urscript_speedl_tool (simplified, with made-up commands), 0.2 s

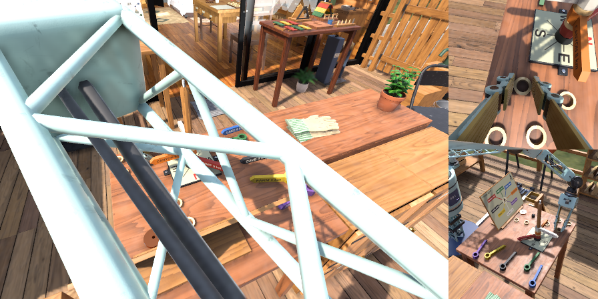R -289 581 598, 48 85 23, 42 0 -91, 39. Base. Camera 617, 2 68 74, 100 -3 0

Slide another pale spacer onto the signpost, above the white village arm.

speedl(in_tool([0.070, -0.002, -0.108, -0.03, -0.02, 0.02]), a=5)
rq_move(213)
set_base([0.000, 0.000, 0.00])
